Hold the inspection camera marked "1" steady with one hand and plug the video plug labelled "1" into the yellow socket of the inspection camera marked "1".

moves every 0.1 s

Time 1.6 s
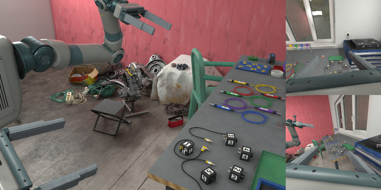C528 R467593368571519568562531428128e367648316 L518565497581531450451489413128e460614577

R498499500 L498499500
L500505499499503500500
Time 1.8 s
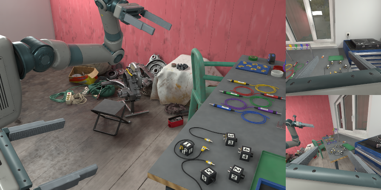C528 R467593368571519568562531428128e367648316 L518565497581531450451489414128e460614577

L504515498498507501500
L508528495497513501500
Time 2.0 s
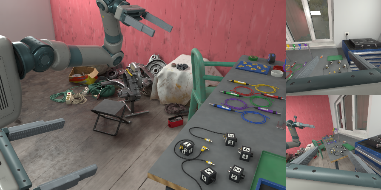C528 R467593368571519568562531428128e367648316 L519567497578531447447488416128e460617576

R499499500 L512539493496518501500
L515545490496521500500
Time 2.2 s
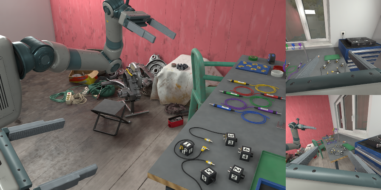C528 R467593368571519568562531428128e367648316 L521574495572531438439486422128e457625575

L516548488497523499489
L517548486499524497500
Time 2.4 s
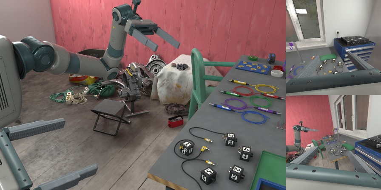C528 R467593368571519568562531428128e367648316 L524582493564530429429485431117e454634572

L517547485501524496489
L517545484502523495500
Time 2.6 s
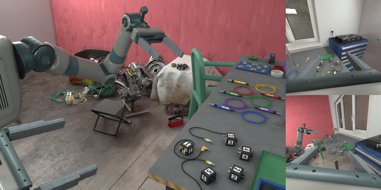C528 R467593368571519568562531428128e367648316 L527590491554529421420487441109e452640570

L516544483504523494492
L515543482506523494500
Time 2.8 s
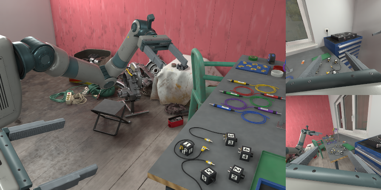C528 R467593368571519568562531428128e367648316 L530597488544529415413491452101e452643568

L515541482507522493493
L514539483508521493500
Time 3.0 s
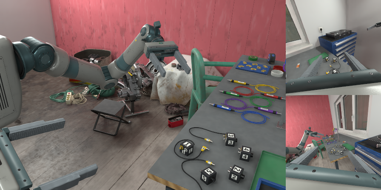C528 R467593368571519568562531428128e367648316 L533604485534531411407496463094e453643566

L513538483509521492493
L512536483511521492500
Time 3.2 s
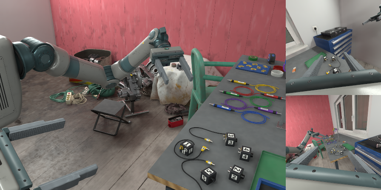C528 R467593368571519568562531428128e367648316 L535610482525534409403502474087e456642565

L512535484512520492494
L511534484512520492500
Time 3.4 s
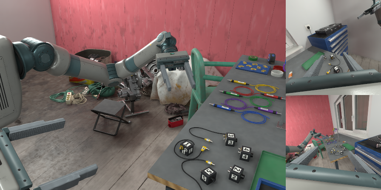C528 R467593368571519568562531428128e367648316 L537616480516539409401507486081e460639564

L510533484513519493494
L510532485514519493500
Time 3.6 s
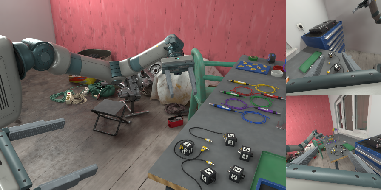C528 R467593368571519568562531428128e367648316 L539622477507545411401512498075e464635563

L509531485514518493494
L508531487515518493500
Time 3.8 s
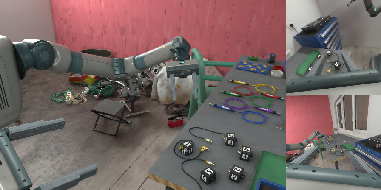C528 R467593368571519568562531428128e367648316 L541627474500552414402515510069e469630562

L507530487515518493494
L506529488516518493500
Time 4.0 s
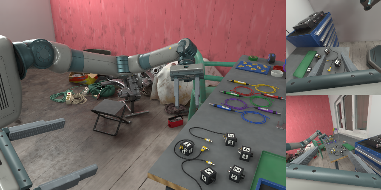C528 R467593368571519568562531428128e367648316 L542632472493559420404517521063e474626559

L505529488516517494495
L505528489516517494500
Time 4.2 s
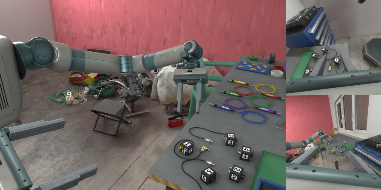C528 R467593368571519568562531428128e367648316 L543637470487566426407518532058e479624555

L504528489517517494500
L503527489517517494500
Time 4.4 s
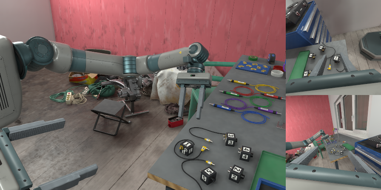C528 R467593368571519568562531428128e367648316 L544642469482573434411517543058e483622550

L502526489517517495500
L501526490518516495500e523490467
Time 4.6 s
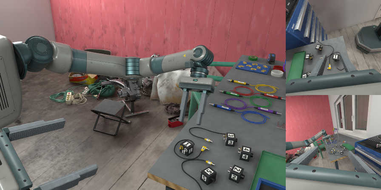C528 R467593368571519568562531428128e367648316 L545647467478579443416515553058e487622544

L500526491518516495500e521487470
L499525493518516496500e519484473
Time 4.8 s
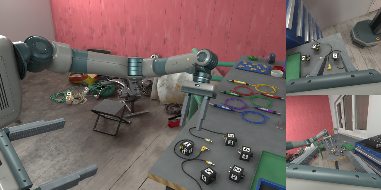C528 R467593368571519568562531428128e367648316 L545651465476585453422511561058e491620540

L498524494518515496500e518486473
L498521495516513497500e515488475
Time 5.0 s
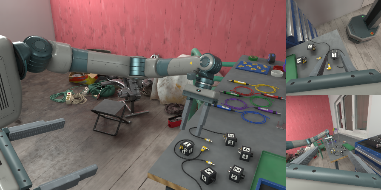C528 R467593368571519568562531428128e367648316 L545655464474590464428506569058e494618536

L497517496514511497500e512490479
L497511497509508498500
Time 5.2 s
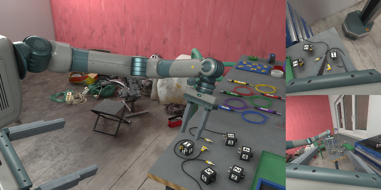C528 R467593368571519568562531428128e367648316 L545658464473592473432502573058e496616532

L498506499
L499501500502502499500
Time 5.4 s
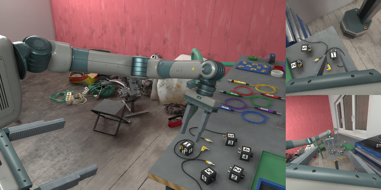C528 R467593368571519568562531428128e367648316 L545659464473593476434500575058e497615531

hold
hold
L498499500
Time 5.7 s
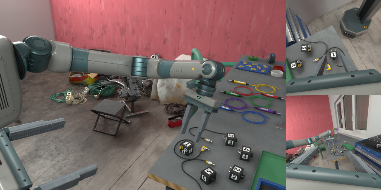C528 R467593368571519568562531428128e367648316 L545659464473593476434500575058e497615531

hold
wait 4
L498497500
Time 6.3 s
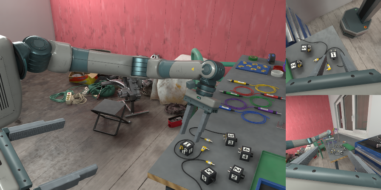C528 R467593368571519568562531428128e367648316 L545660464473593476434500575058e497615531

hold
hold
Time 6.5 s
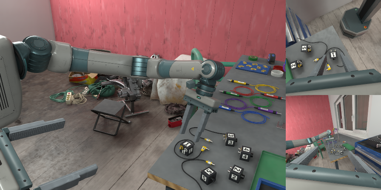C528 R467593368571519568562531428128e367648316 L544659464473593476434500575058e497615531

L498498500
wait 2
L498505499500500501500e501498498
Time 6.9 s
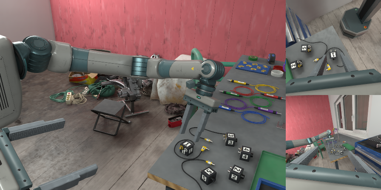C528 R467593368571519568562531428128e367648316 L544659464473593476434500575058e497615531

L497512498499500502500e501498499
L496519497498500503500e500501499
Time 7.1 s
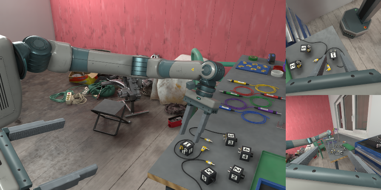C528 R467593368571519568562531428128e367648316 L544661463472593476434500575058e497614531

L496523496497499503500
L495524496497499503500
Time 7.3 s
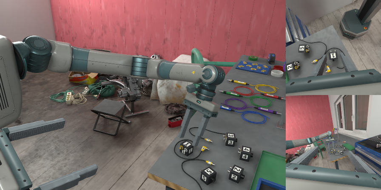C528 R467593368571519568562531428128e367648316 L544664463470592474434500575058e496615531

L495523496497500503500
L496519497
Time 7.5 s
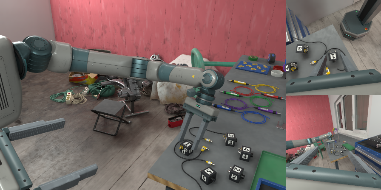C528 R467593368571519568562531428128e367648316 L543669462469591473434500575058e496617531

L496514498498500502500
hold
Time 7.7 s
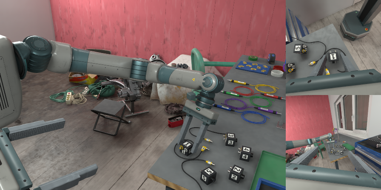C528 R467593368571519568562531428128e367648316 L543672462468590472434500575058e496618531

L498503499
hold
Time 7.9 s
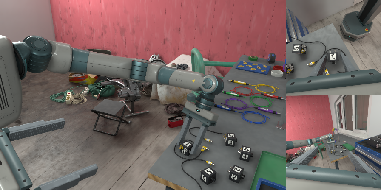C528 R467593368571519568562531428128e367648316 L542672462467590471434500575058e495618531

hold
hold
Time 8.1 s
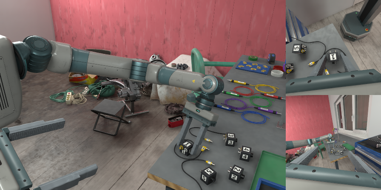C528 R467593368571519568562531428128e367648316 L542673462467590471434500575058e495618531

L498498500500500500460
L498498500500500500460
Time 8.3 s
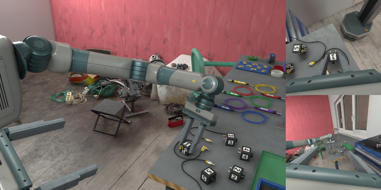C528 R467593368571519568562531428128e367648316 L542673462467590471434500575039e495618531

L498498500500500500460
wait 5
L499494499500497500500
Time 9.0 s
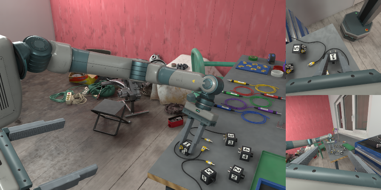C528 R467593368571519568562531428128e367648316 L542673462467590471434500575039e495618531

L499490499500494500500
L498487498500489500500
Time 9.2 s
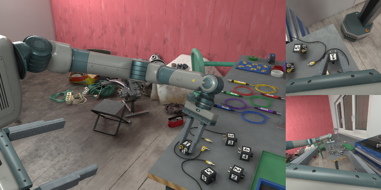C528 R467593368571519568562531428128e367648316 L542672462468590470432500573039e495618532

L497486497500484500500
L495487496500480500500
